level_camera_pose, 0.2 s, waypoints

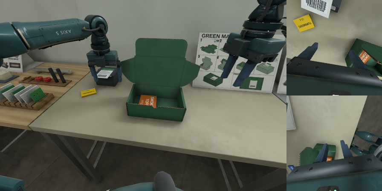R 278 179 313, -1 100 0, 21 0 -98, 40. L -161 262 455, 1 100 0, 100 -1 -5, 101. Base. Head 9 38. Camera 381, 0 62 78, 100 0 0
R569545328499600500521500402040 L460566364501600500600499495101 B500500500 E500500

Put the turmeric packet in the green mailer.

L446569368500600500600500508101
